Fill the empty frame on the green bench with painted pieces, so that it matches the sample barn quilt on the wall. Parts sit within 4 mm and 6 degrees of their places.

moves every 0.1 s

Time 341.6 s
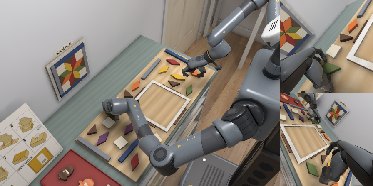C550 R569756495498600501402498518025t517518608i527575609m506544575r487540567e652656531 L465786454500600501552501414028t518484608i527424609m506456575r487459567e521722357

R500490500
R500496500
hold
hold
hold
R499499499499500500500
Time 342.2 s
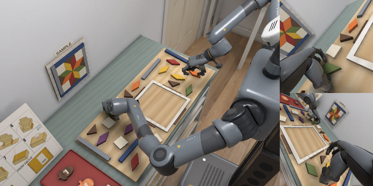C550 R569755495498600501402498518025t517518608i527575609m506544575r487540567e654657531 L465786454500600501552500414028t518484608i527424609m506456575r487459567e521722357

R499499498496502501500
R499498496491505502500
R498496494486508503500e511506501
R496493492481511505500e513505501
R493488489476513507500e516507501
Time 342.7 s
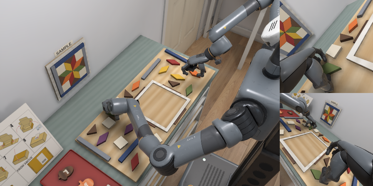C550 R567752491490597478405498532025t517518608i527575609m506544575r487540567e659659532 L465786454500600501552500414028t518484608i527424609m506456575r487459567e521722357

R490484487471515508500e519511502
R487478487466517510500e521515502
R484471488461518511500e523518503
R482462490456519513500e522521502
R481455495451520515500e521525503
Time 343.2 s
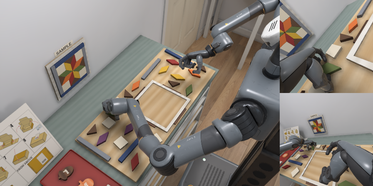C550 R557735484457556429420512558025t517518608i527575609m506544575r487540567e670667533 L465786455500600501552500414028t518484608i527424609m506456575r487459567e521722357

R481447501447520517500e520530503
R482442510443519518500e517534504
R486441519439517520500e512538505
R491444529437516521500e507542505
R497451539436514522500e504544505
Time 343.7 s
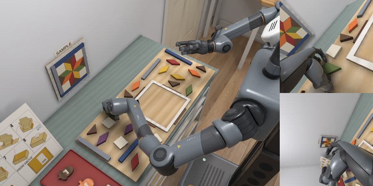C550 R549702494432454443427548549025t517518608i527575609m506544575r487540567e677685535 L465786455500600501552500414028t518484608i527424609m506456575r487459567e521722357

R502462545435512523500e497546505 Le500500500
R506477547436510523500e491545505
R507493546437508522500e486545504
R507508541440507522500e479545503
R506522532443507521500e474541504
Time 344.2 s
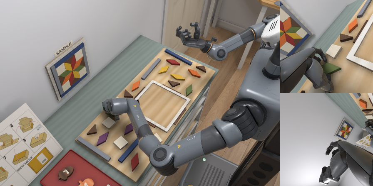C550 R554695520462416537410543503025t517518608i527575609m506544575r487540567e671707537 L465786455500600501552500414028t518484608i527424609m506456575r487459567e521722357

R505533522447506518500e470536501
R504540511452506516500e468531501
R503543501457506514500e465527500
R502543492462506511500e464522499
R503541486467506509500e465518498
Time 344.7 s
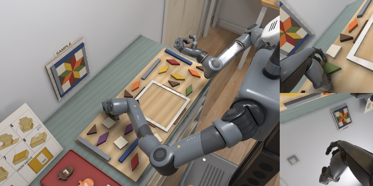C550 R556718524487463592401512491025t517518608i527575609m506544575r487540567e654723538 L465786454500600501552500414028t518484608i527424609m506456575r487459567e521722357

R504537482473506507500e467515497
R505532481478506505500e469512496
R506527481482505504500e472508496
R506522482486505503500e476507496
R506517485489504502500e480504497
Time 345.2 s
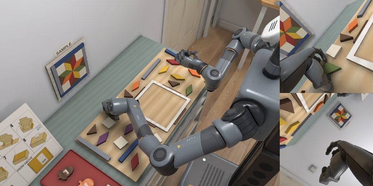C550 R559735514498496600400501498025t517518608i527575609m506544575r487540567e639728536 L465786454500600501552500414028t518484608i527424609m506456575r487459567e521722357

R505512488492503501500e485502498
R504508492495502500500e489501498
R502504495497501500500e494501499
hold
hold
hold
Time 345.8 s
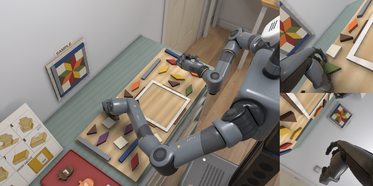C550 R561738511500502600400500500025t517518608i527575609m506544575r487540567e634729535 L465786454500600501552500414028t518484608i527424609m506456575r487459567e521722357

hold
R498501498499499500500
R494503495497498500500e492496501
R490505491494497500500e485492502
R487506487492495499500e480489502
R485508483490494498500e476486502
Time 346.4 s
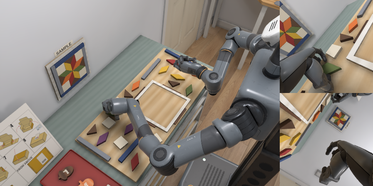C550 R557740508495510599400501495025t517518608i527575609m506544575r487540567e628726536 L465786454500600501552500414028t518484608i527424609m506456575r487459567e521722357

R484509481489494498500e472482501
R485511479488494497500e470477501
R487512478488495495500e467472500
R491513479489496494500e466468498
R495513481490498493500e466463496
